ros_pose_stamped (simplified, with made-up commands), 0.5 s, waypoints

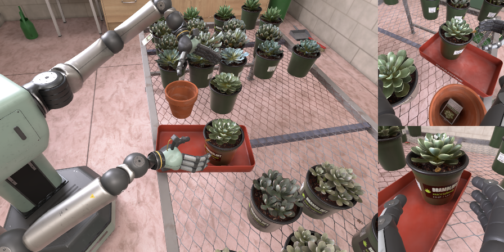R 594 390 138, 41 85 -32, 91 -40 10, 107, tips 0 -67 145, 23 56 146, 0 58 147, -23 57 147. L 429 674 268, 78 -33 -53, -38 -92 1, 126, tips 0 98 129, 23 -99 131, 0 -98 132, -23 -98 132. Camera 816 -37 801, -35 57 -74, 84 55 3
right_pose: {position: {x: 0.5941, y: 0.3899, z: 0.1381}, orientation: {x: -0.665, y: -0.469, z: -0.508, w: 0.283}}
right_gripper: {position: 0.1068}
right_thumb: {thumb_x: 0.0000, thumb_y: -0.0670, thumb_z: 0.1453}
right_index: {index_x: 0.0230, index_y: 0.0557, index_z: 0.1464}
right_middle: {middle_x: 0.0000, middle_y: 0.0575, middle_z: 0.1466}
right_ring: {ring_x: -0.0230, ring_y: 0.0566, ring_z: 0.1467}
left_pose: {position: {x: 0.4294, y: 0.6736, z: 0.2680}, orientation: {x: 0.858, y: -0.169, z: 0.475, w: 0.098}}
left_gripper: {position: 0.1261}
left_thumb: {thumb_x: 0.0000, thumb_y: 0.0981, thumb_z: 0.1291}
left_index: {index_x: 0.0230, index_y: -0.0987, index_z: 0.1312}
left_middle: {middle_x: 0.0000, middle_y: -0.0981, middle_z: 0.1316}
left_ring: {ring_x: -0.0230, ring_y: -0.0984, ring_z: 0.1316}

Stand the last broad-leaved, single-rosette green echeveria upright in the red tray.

right_pose: {position: {x: 0.5990, y: 0.3862, z: 0.1261}, orientation: {x: -0.681, y: -0.489, z: -0.485, w: 0.248}}
right_gripper: {position: 0.0695}
right_thumb: {thumb_x: 0.0000, thumb_y: -0.0488, thumb_z: 0.1445}
right_index: {index_x: 0.0230, index_y: 0.0374, index_z: 0.1464}
right_middle: {middle_x: 0.0000, middle_y: 0.0366, middle_z: 0.1466}
right_ring: {ring_x: -0.0230, ring_y: 0.0383, ring_z: 0.1467}
left_pose: {position: {x: 0.4269, y: 0.7140, z: 0.2730}, orientation: {x: 0.886, y: -0.137, z: 0.437, w: 0.076}}
left_thumb: {thumb_x: 0.0000, thumb_y: 0.0997, thumb_z: 0.1277}
left_index: {index_x: 0.0230, index_y: -0.0994, index_z: 0.1308}
left_middle: {middle_x: 0.0000, middle_y: -0.0989, middle_z: 0.1311}
left_ring: {ring_x: -0.0230, ring_y: -0.0990, ring_z: 0.1312}
